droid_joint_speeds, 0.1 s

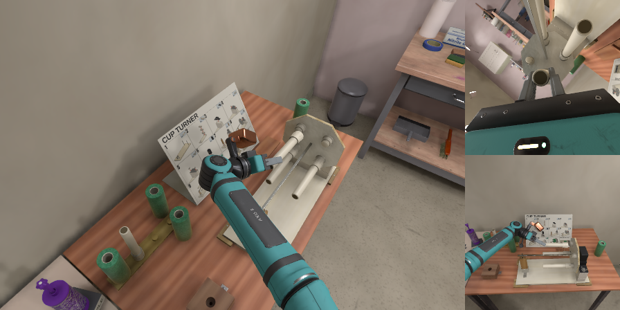R joints 44 9 91 -71 85 44, 411 -633 252, -63 -70 -33, 61 -19 -77, 26. Base. Camera 373 -38 948, 19 -63 -76, -95 -31 2

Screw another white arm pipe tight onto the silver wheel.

[0.02, 0.01, 0.01, 0.00, -0.02, 0.01, 1.00, 0.000, 0.000, 0.00]
